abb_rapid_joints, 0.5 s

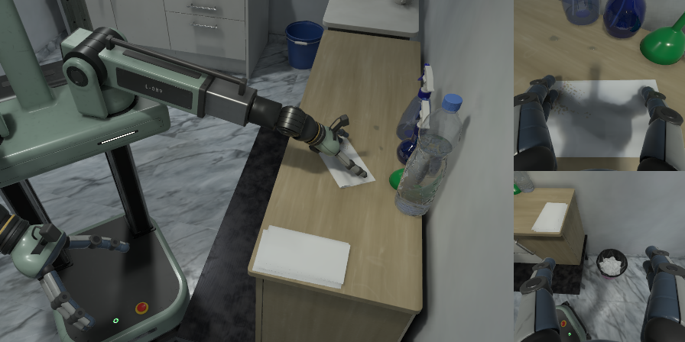R joints -3 98 16 40 -62 35, 610 0 1101, 53 60 -60, 76 -65 3, 126, tips 0 -75 146, 12 74 147, -12 74 147. L joints 43 81 84 -39 -44 140, 456 689 947, 17 74 -65, 96 -27 -5, 124, tips 0 71 146, 12 -70 147, -12 -70 146. Torso joints 677. Camera 1062 33 1749, -60 36 -71, 50 86 1
T_ROB_R: MoveAbsJ [-3.3,98.0,16.5,40.0,-61.8,35.2], vmax, fine, tool0;
T_ROB_R: g_MoveTo 126.1;
T_ROB_R: Set_thumb [0.0,-74.9,145.6];
T_ROB_R: Set_index [11.5,73.6,146.7];
T_ROB_R: Set_middle [-11.5,73.6,146.7];
T_ROB_L: MoveAbsJ [42.8,80.7,84.4,-38.5,-43.6,139.8], vmax, fine, tool0;
T_ROB_L: g_MoveTo 124.3;
T_ROB_L: Set_thumb [0.0,71.5,145.6];
T_ROB_L: Set_index [11.5,-70.1,146.6];
T_ROB_L: Set_middle [-11.5,-69.8,146.4];
Set_torso [677.4];

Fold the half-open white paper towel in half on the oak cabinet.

T_ROB_R: MoveAbsJ [-3.4,98.1,16.7,39.9,-61.8,35.4], vmax, fine, tool0;
T_ROB_L: MoveAbsJ [44.0,80.2,85.9,-38.0,-42.9,138.7], vmax, fine, tool0;
T_ROB_L: g_MoveTo 121.1;
T_ROB_L: Set_thumb [0.0,66.4,147.3];
T_ROB_L: Set_index [11.5,-70.4,146.5];
T_ROB_L: Set_middle [-11.5,-72.2,146.3];
